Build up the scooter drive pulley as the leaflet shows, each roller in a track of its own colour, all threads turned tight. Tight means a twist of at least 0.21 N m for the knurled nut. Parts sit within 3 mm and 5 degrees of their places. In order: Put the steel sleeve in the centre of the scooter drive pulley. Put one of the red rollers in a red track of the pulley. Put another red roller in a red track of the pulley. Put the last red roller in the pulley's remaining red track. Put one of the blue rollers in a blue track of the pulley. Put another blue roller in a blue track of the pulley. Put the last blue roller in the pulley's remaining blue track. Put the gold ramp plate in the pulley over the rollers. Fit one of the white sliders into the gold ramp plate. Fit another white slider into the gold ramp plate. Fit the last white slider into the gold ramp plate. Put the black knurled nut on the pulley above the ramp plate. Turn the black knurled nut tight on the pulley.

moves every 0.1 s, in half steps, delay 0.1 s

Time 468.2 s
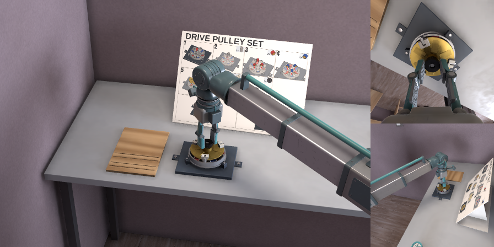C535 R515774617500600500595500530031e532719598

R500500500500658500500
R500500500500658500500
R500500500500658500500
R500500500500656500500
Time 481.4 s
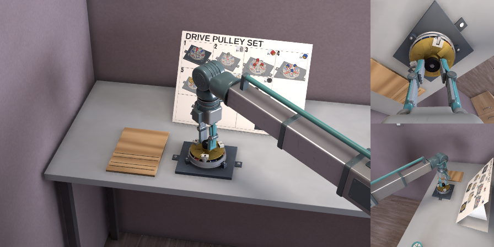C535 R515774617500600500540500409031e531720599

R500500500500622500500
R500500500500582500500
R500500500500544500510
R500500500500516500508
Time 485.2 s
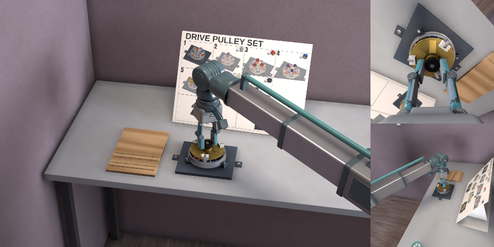C535 R515774617500600500412500453031e531720599

hold
hold
hold
R500502500500550500500
R500502500500600500500
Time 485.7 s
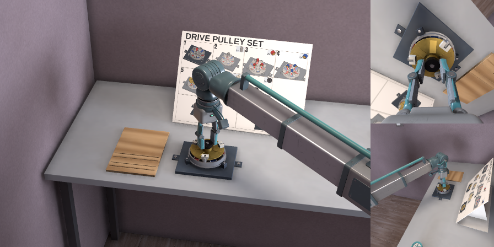C535 R515774617500600500410500457030e531720599

R500502500500640500500
R500502500500652500500
R500502500500656500500
R500502500500656500500
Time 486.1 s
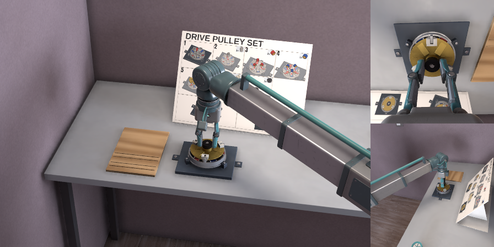C535 R515774617500600500407500537030e532720599

R500502500500656500500
R500502500500656500500
R500502500500658500500
R500502500500658500500
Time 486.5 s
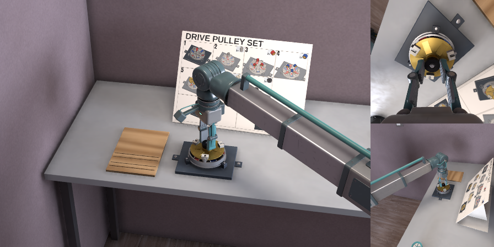C535 R515774617500600500471500596030e532720599

R500502500500658500500
R500502500500656500500
R500502500500656500500
R500502500500656500500
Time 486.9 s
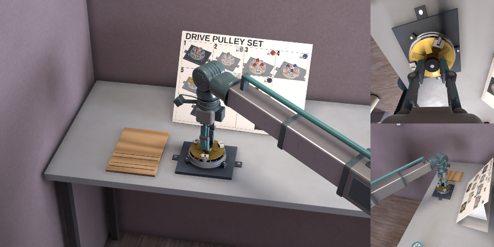C535 R515775617500600500557500582030e532720598

R500502500500656500500
R500502500500656500500
R500502500500658500500
R500502500500658500500
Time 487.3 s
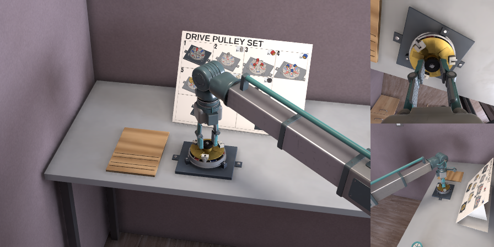C535 R515775617500600500600500508031e531720598

R500500500500658500500
R500500500500658500500
R500500500500658500500
R500500500500658500500
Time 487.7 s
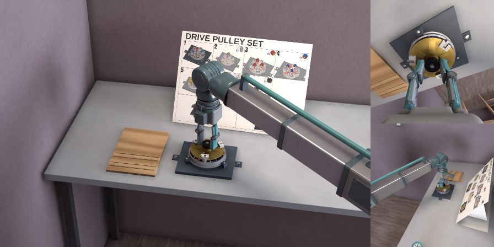C535 R515775617500600500568500427031e531720599

R500500500500644500500
R500500500500626500500
R500500500500584500500
hold
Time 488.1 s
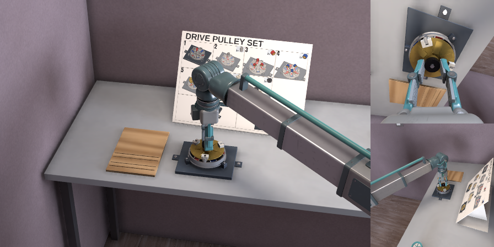C535 R515775617500600500502500400031e531720599

hold
hold
hold
R500500500500502500511
hold
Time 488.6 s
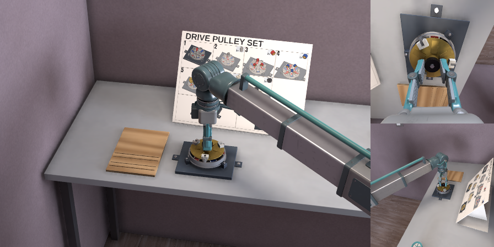C535 R515775617500600500496500400030e531720599

hold
hold
hold
hold
R500486500
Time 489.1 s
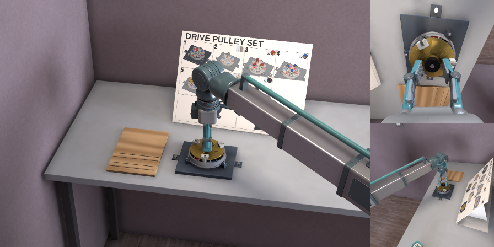C535 R515775617500600500495500400042e531720599

R502466500500500500518
R505436495
R510412488
R521398475
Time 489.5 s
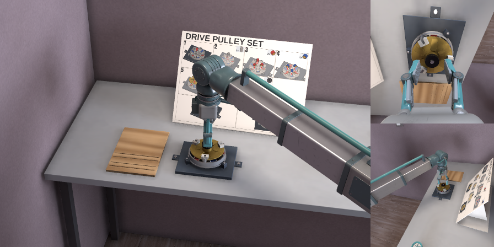C535 R515766616500600500495500400059e532713598

R533394463
R542400454
R543408451
R537428460
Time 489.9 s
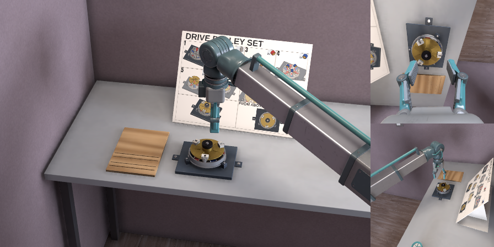C535 R521749610500600500495500400060e538698592

R526448470
R516470484500500500500
hold
hold
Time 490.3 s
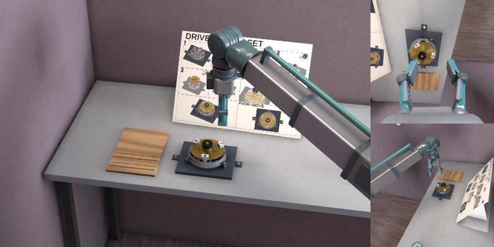C535 R525742606500600500495500400060e541692588

hold
hold
hold
hold
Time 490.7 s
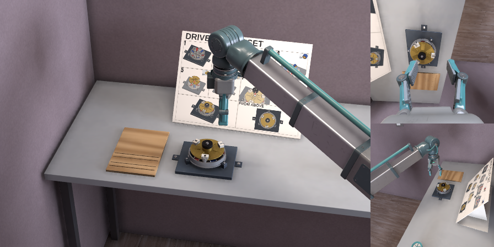C535 R525742606500600500495500400060e541692588

hold
hold
hold
hold
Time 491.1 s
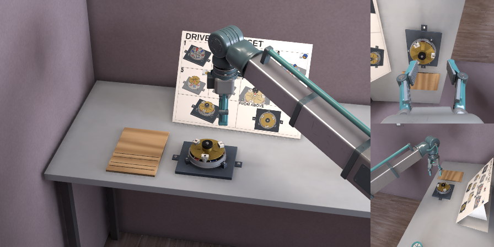C535 R525742606500600500495500400060e541692588

done
